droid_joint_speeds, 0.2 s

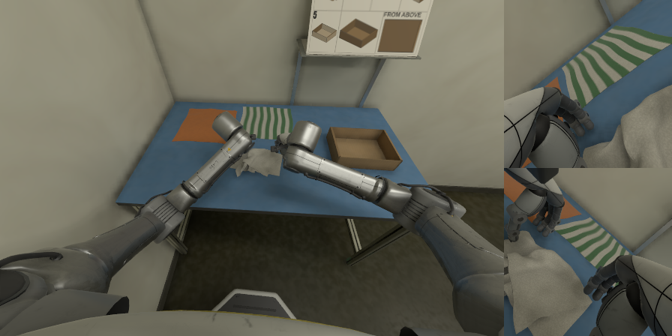R joints 46 34 -58 108 25 -78 61, 655 -68 864, 1 0 -100, 98 21 2, 70, tips 12 8 134, 25 94 135, 6 94 135, -11 94 132. L joints 36 13 -30 89 7 -83 40, 722 116 833, 0 1 -100, -100 -1 0, 56, tips 13 -14 134, 25 -87 136, 6 -86 135, -12 -87 131. Torso joints 721. Base. Head 5 50. Camera 133 6 1415, 64 6 -77, 9 -100 0

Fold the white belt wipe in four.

[0.00, 0.00, 0.00, 0.00, 0.00, 0.00, 0.00, 0.33, 0.000, 0.000, 0.000, 0.000, 0.000, 0.000, 0.000, 0.000, 0.000, 0.000, 0.000, 0.000, -0.04, -0.01, -0.02, -0.07, -0.03, 0.10, 0.01, 0.46, 0.000, 0.000, 0.000, 0.000, 0.000, 0.000, 0.000, 0.000, 0.000, 0.000, 0.000, 0.000, 0.000, 0.000, 0.000, 0.00, 0.00, 0.00]
